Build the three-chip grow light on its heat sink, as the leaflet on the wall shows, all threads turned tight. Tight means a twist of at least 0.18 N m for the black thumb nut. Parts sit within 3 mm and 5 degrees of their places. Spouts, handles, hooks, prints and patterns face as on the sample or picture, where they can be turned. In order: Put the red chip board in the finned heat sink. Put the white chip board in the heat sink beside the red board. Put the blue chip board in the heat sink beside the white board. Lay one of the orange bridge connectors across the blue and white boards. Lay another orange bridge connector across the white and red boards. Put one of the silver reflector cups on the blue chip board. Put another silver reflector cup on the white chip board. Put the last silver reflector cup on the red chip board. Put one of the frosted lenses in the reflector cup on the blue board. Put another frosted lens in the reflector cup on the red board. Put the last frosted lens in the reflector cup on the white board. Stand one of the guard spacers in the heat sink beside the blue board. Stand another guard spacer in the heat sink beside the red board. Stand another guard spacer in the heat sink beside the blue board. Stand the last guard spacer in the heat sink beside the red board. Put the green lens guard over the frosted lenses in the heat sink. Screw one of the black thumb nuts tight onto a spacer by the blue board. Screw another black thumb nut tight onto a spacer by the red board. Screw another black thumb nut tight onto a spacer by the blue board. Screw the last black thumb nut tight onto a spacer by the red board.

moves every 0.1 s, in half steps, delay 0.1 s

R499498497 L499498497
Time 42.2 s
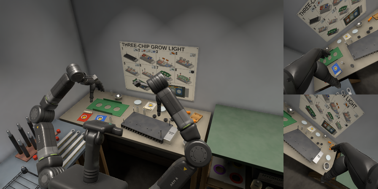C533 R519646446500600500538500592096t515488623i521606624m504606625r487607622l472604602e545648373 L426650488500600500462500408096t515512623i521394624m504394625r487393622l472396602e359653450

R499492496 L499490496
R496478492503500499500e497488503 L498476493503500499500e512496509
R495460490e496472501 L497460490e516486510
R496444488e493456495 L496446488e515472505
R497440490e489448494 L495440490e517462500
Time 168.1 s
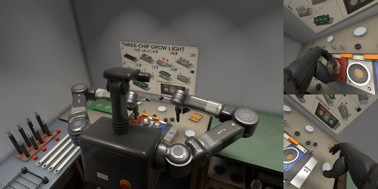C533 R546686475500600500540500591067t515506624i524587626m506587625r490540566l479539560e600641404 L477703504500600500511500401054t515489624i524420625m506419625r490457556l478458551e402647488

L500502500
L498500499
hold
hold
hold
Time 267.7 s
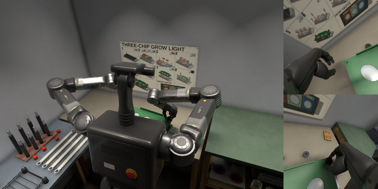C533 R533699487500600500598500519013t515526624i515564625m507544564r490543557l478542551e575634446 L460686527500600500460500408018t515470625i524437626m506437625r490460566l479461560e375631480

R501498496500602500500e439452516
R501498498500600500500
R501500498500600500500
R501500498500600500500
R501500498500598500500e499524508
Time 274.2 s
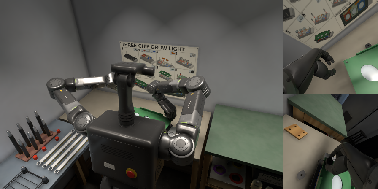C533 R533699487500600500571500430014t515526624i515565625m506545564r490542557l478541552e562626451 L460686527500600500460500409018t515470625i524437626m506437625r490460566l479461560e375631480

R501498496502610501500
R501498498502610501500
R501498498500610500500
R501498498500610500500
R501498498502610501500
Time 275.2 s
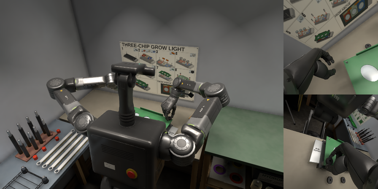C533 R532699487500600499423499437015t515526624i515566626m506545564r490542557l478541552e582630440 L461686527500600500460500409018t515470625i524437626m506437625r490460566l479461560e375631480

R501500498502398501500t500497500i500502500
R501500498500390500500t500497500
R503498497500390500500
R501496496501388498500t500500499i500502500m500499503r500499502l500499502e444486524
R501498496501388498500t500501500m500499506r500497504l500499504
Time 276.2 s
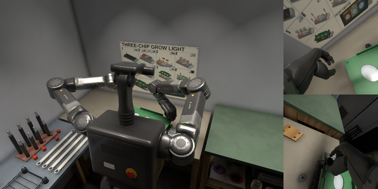C533 R533699487500600500576500435019t515523625i515571626m506544569r490540564l479540558e563627451 L460686527500600500460500408018t515470625i524437626m506437625r490460566l479461560e375631480

R501496498500390500500m500500502
R501498498500390500500m500500502
R503498499500390500500m500500502
R501498498500390500500m500500502e549474458
R501498498502390501500
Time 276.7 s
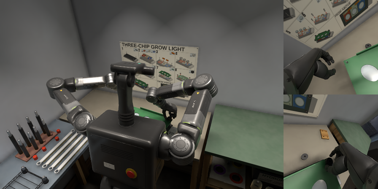C533 R533699487500600500597500525019t515523625i515571626m506543572r490540566l479539559e570620445 L460686527500600500460500408018t515470625i524437626m506437625r490460566l479461560e375631480

R501498498502390501500
R501496498500390500500
R501498498500390500500e577504428
R501498498499390502500
R501498498501390503500t500503500i500496500
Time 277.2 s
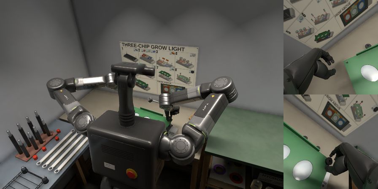C533 R532699487501600500537500593019t515523625i515571626m507543574r490540566l479539559e587618430 L461686527500600500460500409018t515470625i524437626m506437625r490460566l479461560e375631480

R501498498501404503500t500506500i500493500e542500443
R502498501501420503500t500506500i501492500e515484465
R502498501500432500500t499506499i500497499
R502498501502446501500t500504498i501494498
R502496501502470501500t500508497i501490497m500500498r500501498l500500498
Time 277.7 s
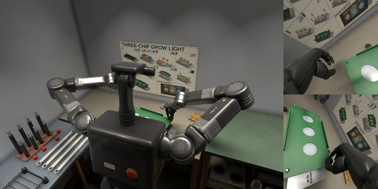C533 R532699487500600499460501592014t515527625i515567626m507543574r490540566l479539559e596617418 L461686527500600500460500408018t515470625i524437626m506437625r490460566l479461560e375631480

Rt500508498m500500497r500500497
Ri501492498m500500497l501500497
Rm500500497r500500497
R501496498500504500500m500500497r500500497l501500498
R501498498500522500500m500500497l500500498e506510500
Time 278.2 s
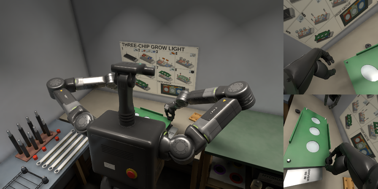C533 R532699487500600500448500586013t516526624i515566625m507543570r491540563l479539557e596617418 L461686527500600500460500408018t515470625i524437626m506437625r490460566l479461560e375631480

R501498498500546500500m500500497r500500497l500500498e512536507
R501498498500564500500e516556514
R503498499500578500500m500500497r499501498l500501498
R503498499500594500500
R501496498500606500500
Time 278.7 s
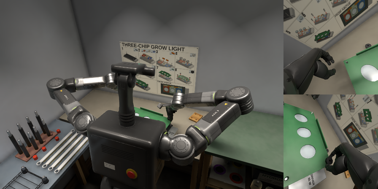C533 R532699487500600499486501599013t515527624i515566625m507544566r490540559l479540554e598624420 L461686527500600500460500408018t515470625i524437626m506437625r490460566l479461560e375632480

R503496499501612498500m500501499r500501499l500501499
R503498499501612498500
R503498499501612498500e418494574
R503498499500612500500e417494565
R503496497500612500500
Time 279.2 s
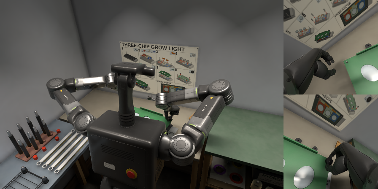C533 R533699487500600500571500571014t514526625i515565625m507544564r490541558l478541552e582624438 L460686527500600500460500408018t515470625i524437626m506437625r490460566l479461560e375631480

R503498497498612499500t503510498i501494499r500501500
R501498496498612499500e439508539
R501498496498612499500e444502531
R501496496500612500500e452504525
R503498497500612500500e465498515
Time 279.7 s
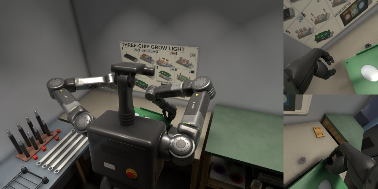C533 R533699487500600500599500484014t514526625i515565626m507544564r490542557l478541552e567625449 L460686527500600500460500408018t515470625i524437626m506437625r490460566l479461560e375631480

R503498497499612502500
R503496499499614502500
R503498497499612502500
R501498496499612502500e520520497
R501498498499612502500
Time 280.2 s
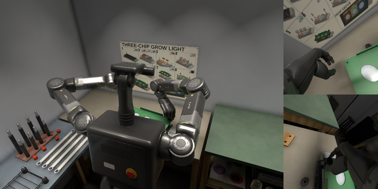C533 R532699487500600500544500410014t514526625i515565626m507544564r490542558l478541552e563629451 L460686527500600500460500408018t515470625i524437626m506437625r490460566l479461560e375631480

R501498498502612501500
R501498498502612501500
R503498499501612503500
R503498499501614503500t503509498
R501496498501588503500t501504499i500497499
